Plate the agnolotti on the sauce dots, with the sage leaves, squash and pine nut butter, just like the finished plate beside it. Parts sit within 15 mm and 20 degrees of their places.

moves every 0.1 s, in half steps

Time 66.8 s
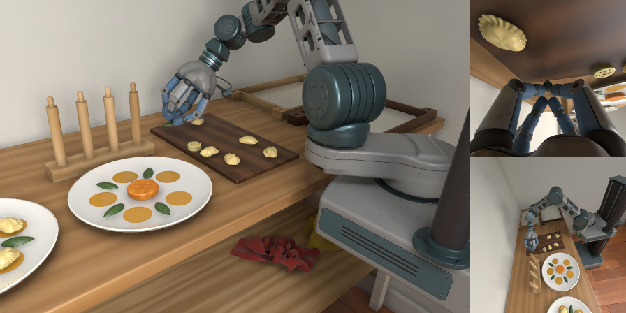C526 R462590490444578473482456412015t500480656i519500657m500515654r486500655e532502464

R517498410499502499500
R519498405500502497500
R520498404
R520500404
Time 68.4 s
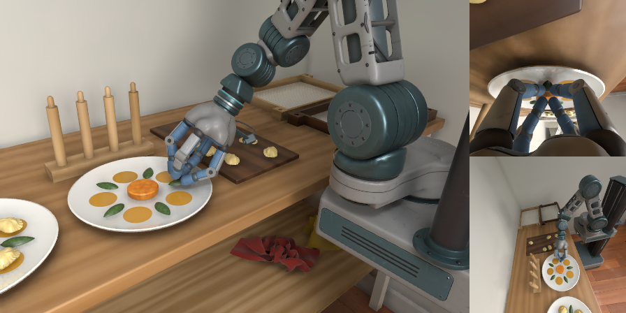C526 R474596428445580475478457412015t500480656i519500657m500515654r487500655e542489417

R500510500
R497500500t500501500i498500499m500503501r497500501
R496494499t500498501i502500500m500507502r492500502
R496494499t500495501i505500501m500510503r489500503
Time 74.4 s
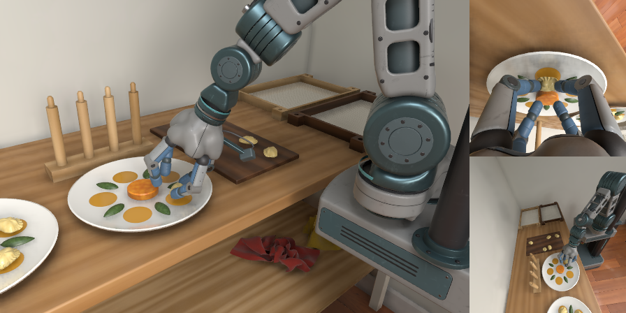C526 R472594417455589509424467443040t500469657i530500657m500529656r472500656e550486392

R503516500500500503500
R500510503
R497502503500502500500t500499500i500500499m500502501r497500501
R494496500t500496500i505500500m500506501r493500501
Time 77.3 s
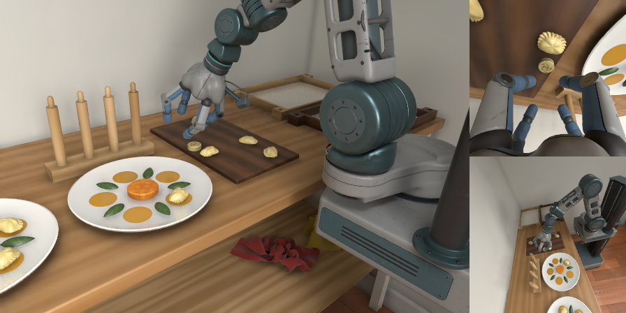C526 R472586474456587520414466462066t500457658i542500658m500542657r457500658e541488416

R501516507
R501508501
hold
hold
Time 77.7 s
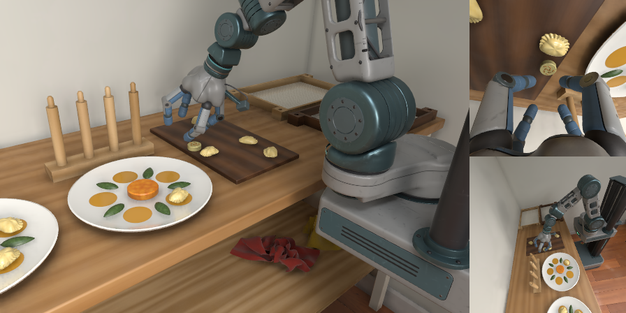C526 R473587474456587520414466462066t500457658i542500658m500542657r457500658e540488418

R501516499
R503530497
R503534497
R504526499t500505500i495500500m500495500r506500500
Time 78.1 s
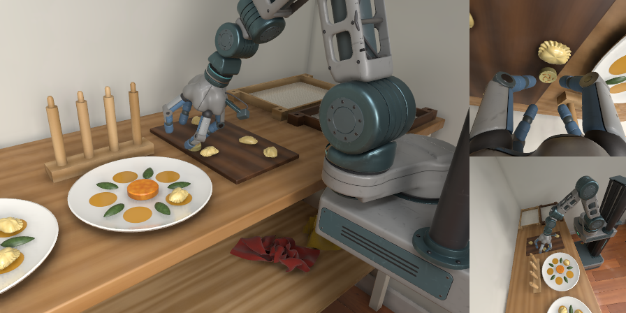C526 R473593474456587520414466462066t500457658i542500658m500542657r458500658e539489420

R504520499
R506514497t500511500i489500500m500490500r511500500
R507510496t500512500i488500500m500488500r511500500
R507504496t500504499i494500498m500495499r506500498
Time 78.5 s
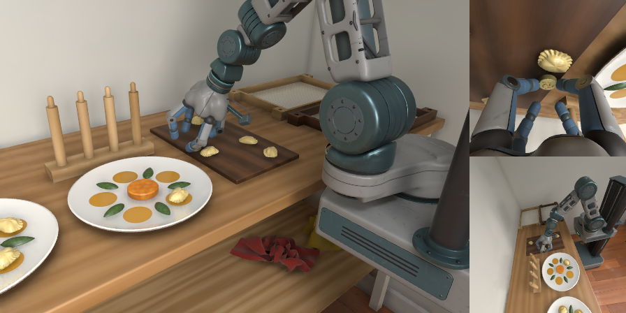C526 R474596473456587520414466462045t500468658i533500658m500532657r469500658e538490421

R504502499t500502499i496500498m500497499r504500498
hold
hold
hold
hold
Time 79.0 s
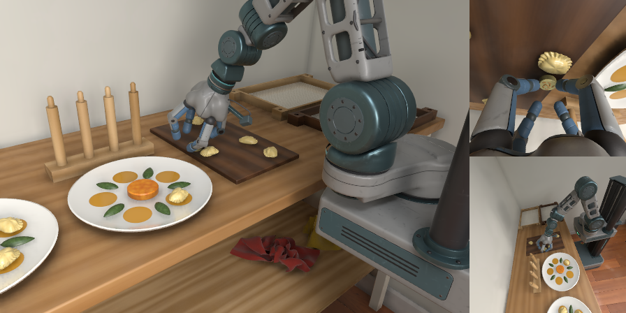C526 R475596473456587520414466462044t500467657i533500657m500531657r471500656e538489421

R500496500
R500490500
R500480500
R499470499
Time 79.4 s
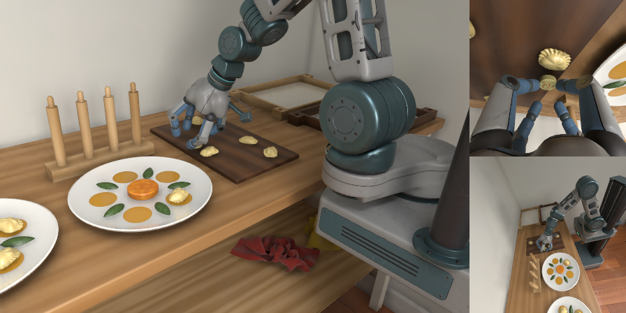C526 R475593473456587520414466462044t500467657i533500657m500531657r471500656e539489420

R496458490
R492452477500502500500
R482450453500504500500
R472456432500504500500
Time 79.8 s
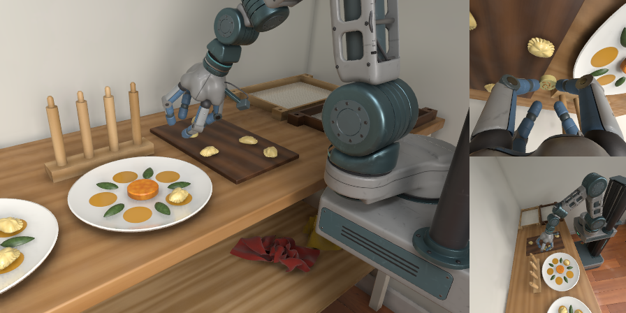C526 R473584468456587521414466463044t500467657i533500657m500531657r471500656e543487412

R464466415500504500500
R461478406501506501500
R459488402501506501500e507504448
R459498402500506500500e500508455
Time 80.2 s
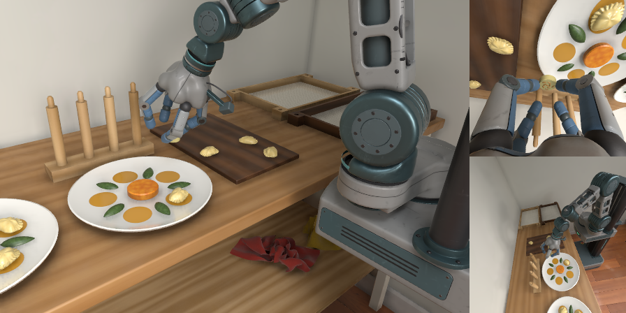C526 R464579446457587523412465467044t500467657i533500657m500531657r471500656e546486401

R461508404500506500500e492508460
R461516406
R465526414501504501500
R471536428501504501500
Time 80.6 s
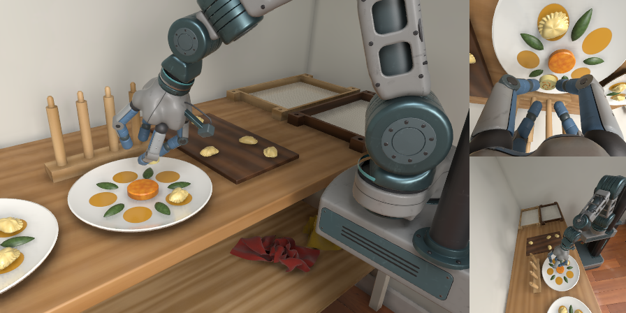C526 R456583428457587525411465470044t500467657i533500657m500531657r471500656e543488393

R480542452
R489540472500502500500
R496534490
R499526496
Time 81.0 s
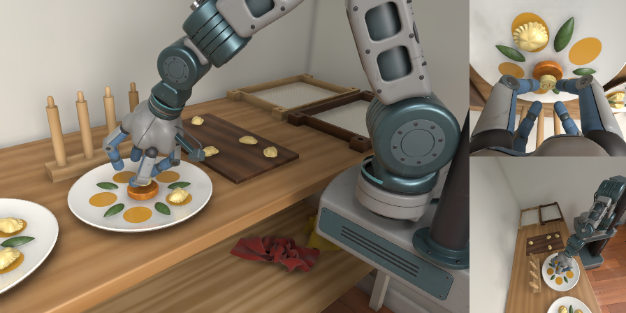C526 R454591422458587526411465471044t500467657i533500657m500531657r471500656e537491391

R501518501
R501510501t500501499i498500499
R499502501i499500500
R496496504t500499500i501500500m500501500r499500500
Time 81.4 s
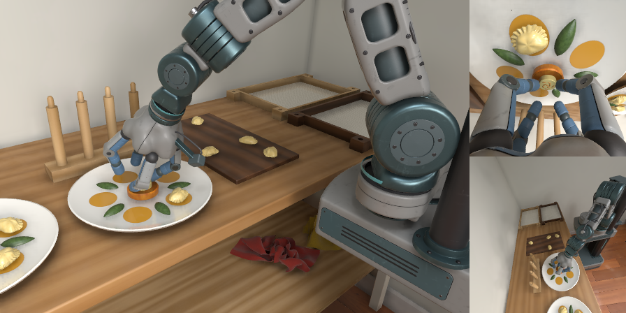C526 R453593422457587526411465471045t500467657i533500657m500531657r471500656e536491392

R494494506t500497500i503500500m500504500r496500500
R496494504t500495500i505500500m500506500r494500500
R496494501t500492500i508500500m500508500r491500501
Rt500495500i506500500r492500501
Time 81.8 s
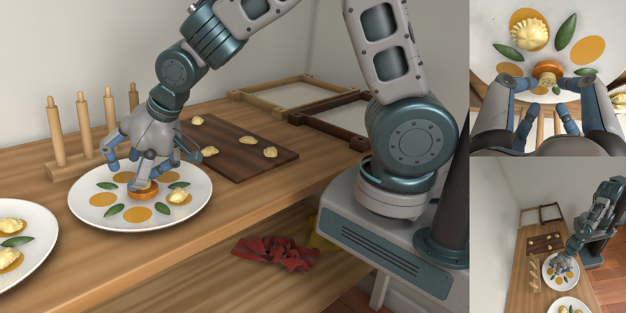C526 R452592423457587526411465471058t500460657i539500657m500537657r464500656e535491392

Ri503500500m500505501r494500501
hold
hold
R501488501r499500500
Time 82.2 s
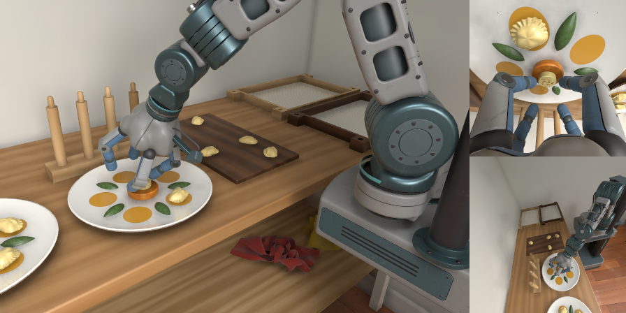C526 R452591423457587526411465471062t500459657i541500657m500540658r460500657e535491392

R504476501m500499500
R511464509500504500500t500503500i495500499m500495499r505500499
R523458517500510500500i497500500m500498500r502500500
R544456533499520499500i496500499m500495499r504500499
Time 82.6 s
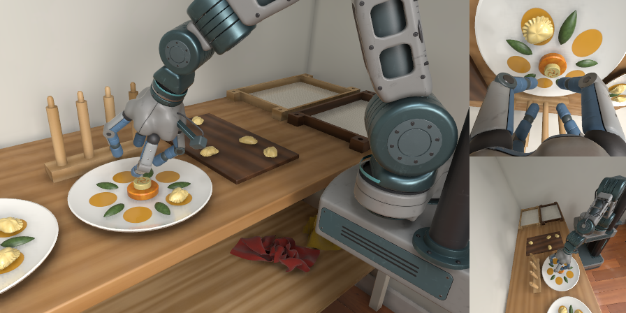C526 R456584426459587528410465475057t500462657i538500657m500538657r462500657e540489391

R565460546499528499500t500499500i501500500m500501500r499500500
R579470554499536499500t500500501i500500501m500501500
R585478560499538499500r499500501
R589484561499540499500t500501500
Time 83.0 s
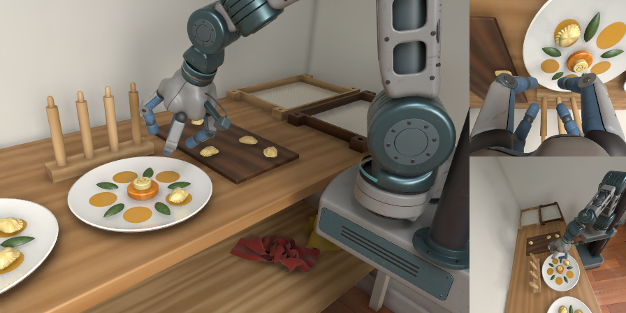C526 R473578437467587536406465499057t500462658i538500658m500538657r462500657e551486390

R590490563499540499500
R590494563500540497500
R589498561500540497500
R589502561499540499500
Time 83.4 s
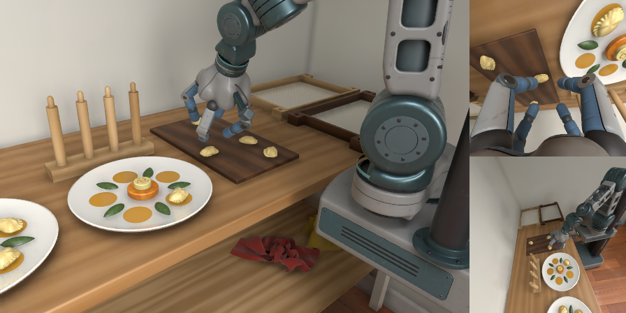C526 R492577450479588543410466526057t500462657i538500658m500538657r462500657e558484390

R590504560499540499500
R590508560499540499500
R590514560499540499500
R587520557499538499500
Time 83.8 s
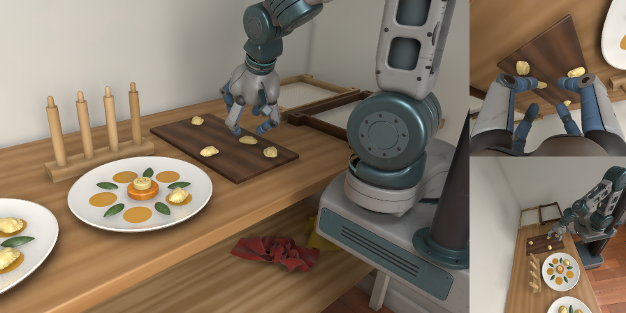C526 R511579463492588546421466551057t500462657i538500658m500538657r462500657e560484390

R580526553499536499500
R565530543499528499500
R549532533499522499500
R530530519499514499500
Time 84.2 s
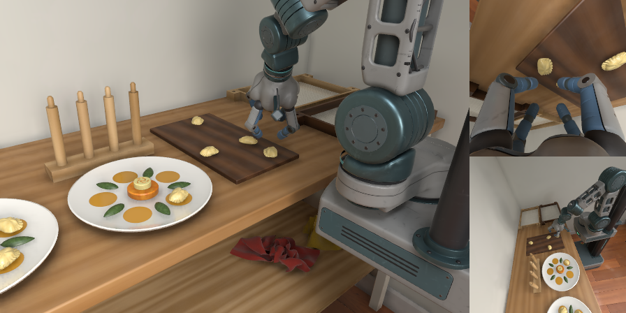C526 R524585471502589545432468566057t500462657i538500658m500538657r462500657e557484395

R516524507
R504514501
hold
R500500500
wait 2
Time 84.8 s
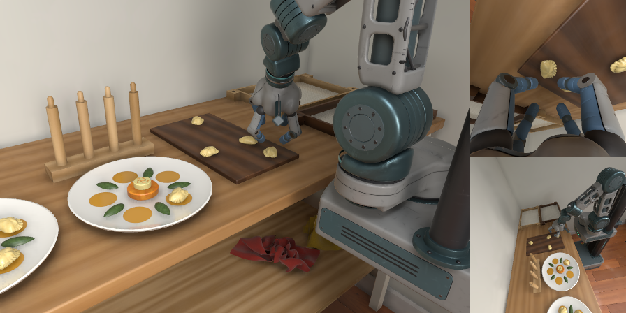C526 R525588472503589545433468567057t500462657i538500658m500538657r462500657e555484397

R500516500500502500500e493506504
R500530500e486508514
R500532500e484508518
R499526501t500505500i494500499m500496500r505500500
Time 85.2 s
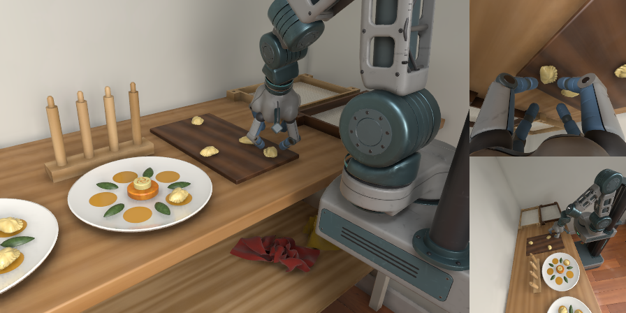C526 R525592472503589545433468568057t500462657i538500658m500538657r462500657e553486399

R500520497
R500514492t500510500i489500500m500490500r510500500
R499510490t500510500i490500500m500489500r511500500
R500506492t500505500i496500500m500490500r505500500
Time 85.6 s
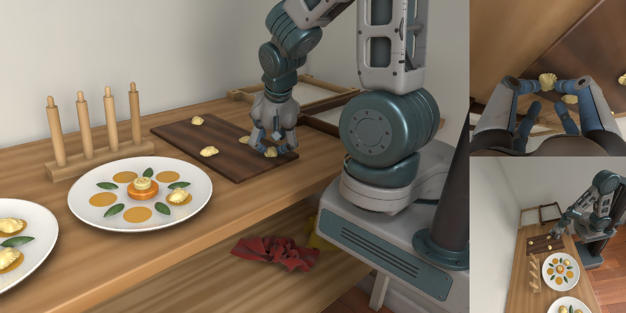C526 R525596471503589545433468567043t500470657i530500657m500532657r469500658e551486401

R500504494t500505500i495500500m500496500r505500500
Rt500502499i498500499r502500499
Rt500504499i494500498m500497499r505500498
Rr505500498
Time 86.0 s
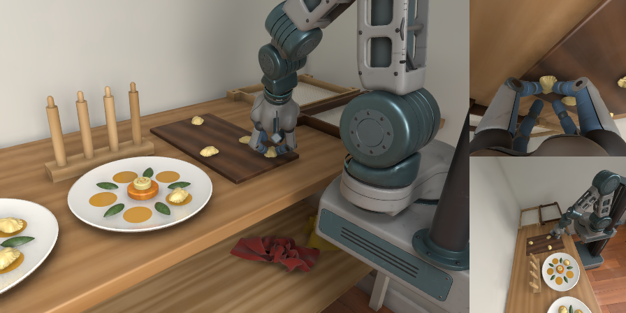C526 R525596470503589545433468567031t500475657i525500657m500525657r475500657e551486401

Rt500503499
Rm500498499
Ri497500499
hold
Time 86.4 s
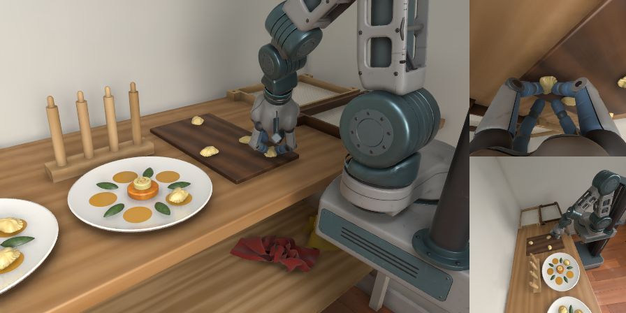C526 R525596470503589545433468567027t500476657i523500656m500522656r479500656e551486401

hold
R500496500
R500490500
R500480500
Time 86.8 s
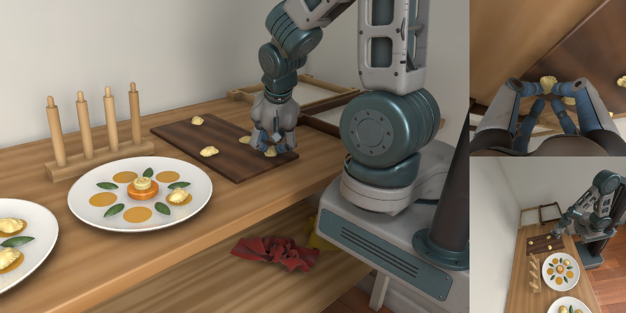C526 R525596470503589545433468567026t500477657i523500656m500522656r479500656e552486400

R499470499
R487462493500498500500
R470460481503496500500
R448464467503492500500
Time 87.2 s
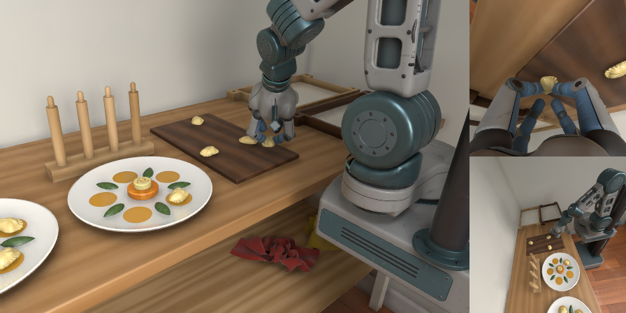C526 R522588468502589546433467566026t500477657i523500656m500522656r479500656e555485395

R431470456500488500500
R418476452500486500500
R411484447501486499500e480508489
R411488444503486500500e472512489
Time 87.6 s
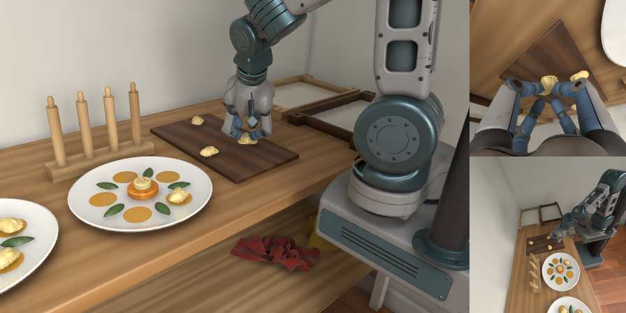C526 R506583458498589547427467560026t500477657i523500656m500522656r479500656e554486392

R410490443501484501500e469510489
R410494446501484501500
R410498446501484501500
R411500444501484501500
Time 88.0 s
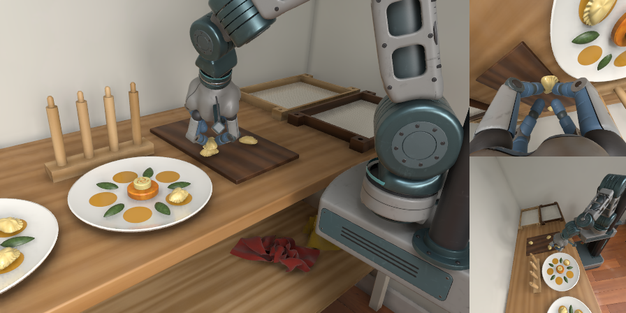C526 R487582446493588547421466551026t500477657i523500656m500522656r479500656e546488390

R500500500500500500500
hold
hold
hold
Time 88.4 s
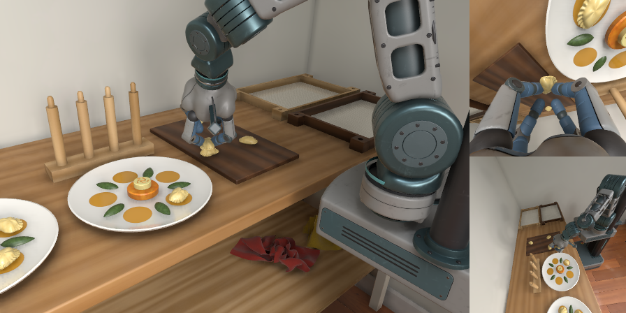C526 R487581446493588547421466551026t500477657i523500656m500522656r479500656e546488391

hold
hold
R490496493500498500500
R473496484500496500500
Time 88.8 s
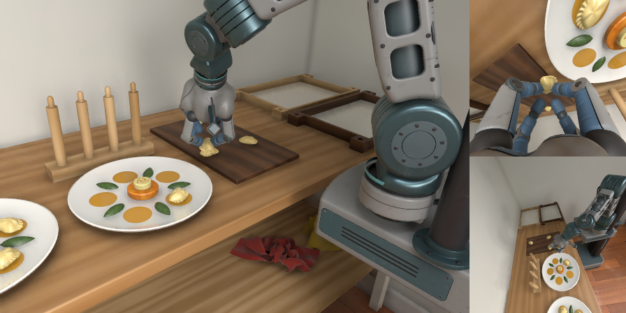C526 R487582446493588547421466551026t500477657i523500656m500522656r479500656e546488390

R456498473501492501500
R444500466501490501500
R427502454500488500500
R414504447500486500500
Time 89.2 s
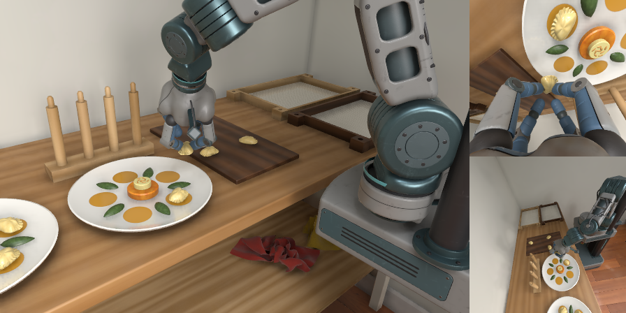C526 R474581438489588547417466545026t500477657i523500656m500522656r479500656e539490389

R408508444501484501500
R408512442501484501500
R408516442501484501500
R408522444501484501500
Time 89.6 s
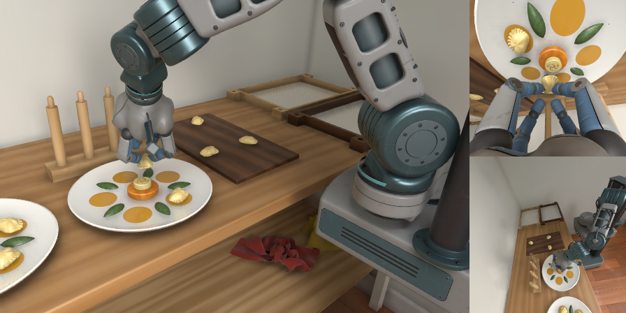C526 R455584426484587547413466535026t500477657i523500656m500522656r479500656e526496386

R417528450501484501500
R428534456500486503500
R449540469500490503500
R470540481
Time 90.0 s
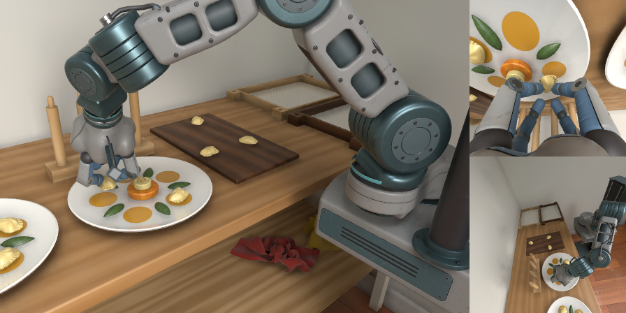C526 R440591417480587546410465527026t500477657i523500656m500522656r479500656e515504383

R487534493
R496526499
R500516500
R501510501
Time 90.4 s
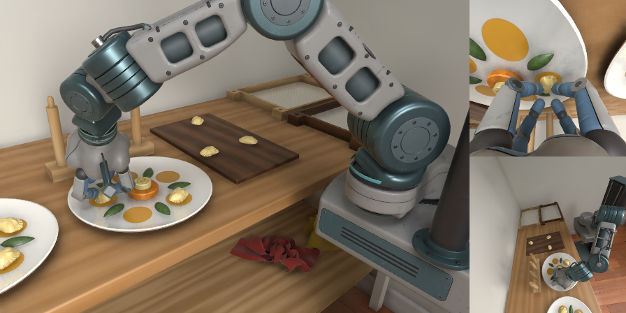C526 R438596416479587546410464526026t500477657i523500656m500522656r479500656e512507383

R500502503t500499500i501500500m500502501r498500501
R499496507t500495501i505500501m500506502r493500502
R497492508t500488501i513500501m500513502r486500502
R499492507t500489500i512500501m500512501r487500501
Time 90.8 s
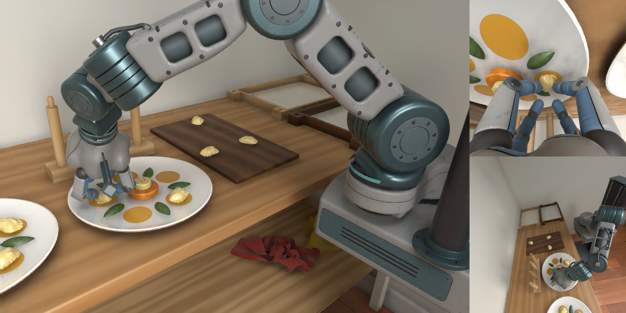C526 R437596417479587545410464526037t500471658i528500657m500527657r473500657e512507384

R499496504t500490500i511500500
Rt500497500i505500500
Ri501500500r498500500
hold
Rt500501500
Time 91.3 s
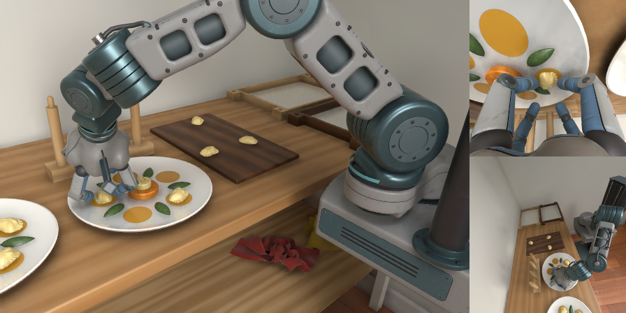C526 R437596418479587545410464526053t500463658i537500657m500536658r464500657e512507384

R500494500
R500482500
R504470504500498500500t500498500i502500500m500503500r498500500
R514460514500494500500
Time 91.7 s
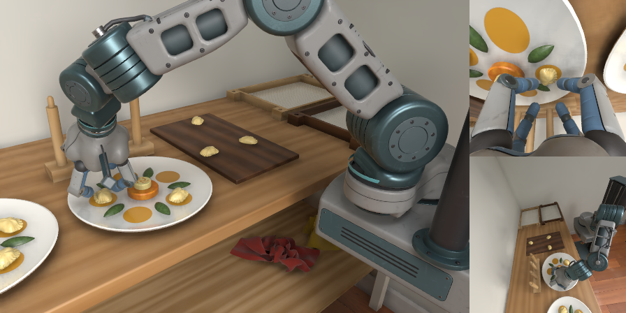C526 R437592418479587545410464525053t500464658i537500657m500536658r464500657e513505384

R530458530499490499500m500502500
R548460545499484499500
R561466561499478499500e573452529
R572472570499474499500
